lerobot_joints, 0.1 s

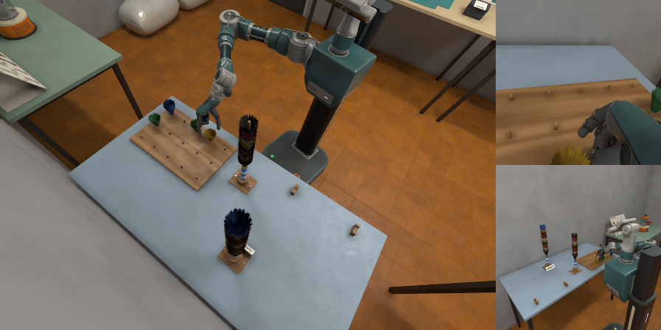R joints 87 73 -95 121 -131 53 -83, 546 -215 79, 20 41 -89, 91 -42 1, 44, tips 15 6 125, 15 87 125, 6 43 74, -10 40 66, -21 39 59. Torso joints 502. Base. Camera 904 331 898, -38 -32 -87, -72 69 6
{"j1.pos": 87.3, "j2.pos": 72.9, "j3.pos": -95.2, "j4.pos": 120.8, "j5.pos": -131.3, "j6.pos": 53.2, "j7.pos": -83.4, "grip.pos": 45, "thumb_x.pos": 14.7, "thumb_y.pos": 6.4, "thumb_z.pos": 124.5, "index_x.pos": 14.7, "index_y.pos": 86.7, "index_z.pos": 124.9, "middle_x.pos": 6.2, "middle_y.pos": 43.3, "middle_z.pos": 73.9, "ring_x.pos": -10.1, "ring_y.pos": 40.5, "ring_z.pos": 65.9, "little_x.pos": -21.0, "little_y.pos": 39.2, "little_z.pos": 59.3, "t1.pos": 502.0, "forward.pos": 0.0, "left.pos": 0.0, "turn_left.pos": 0.0}

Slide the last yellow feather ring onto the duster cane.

{"j1.pos": 86.9, "j2.pos": 72.9, "j3.pos": -95.3, "j4.pos": 120.9, "j5.pos": -132.0, "j6.pos": 53.0, "j7.pos": -83.0, "grip.pos": 45, "thumb_x.pos": 14.6, "thumb_y.pos": 6.1, "thumb_z.pos": 124.5, "index_x.pos": 14.6, "index_y.pos": 86.8, "index_z.pos": 124.9, "middle_x.pos": 6.2, "middle_y.pos": 43.4, "middle_z.pos": 73.2, "ring_x.pos": -10.2, "ring_y.pos": 40.6, "ring_z.pos": 65.8, "little_x.pos": -20.7, "little_y.pos": 39.2, "little_z.pos": 59.3, "t1.pos": 502.0, "forward.pos": -0.1, "left.pos": 0.1, "turn_left.pos": 0.0}
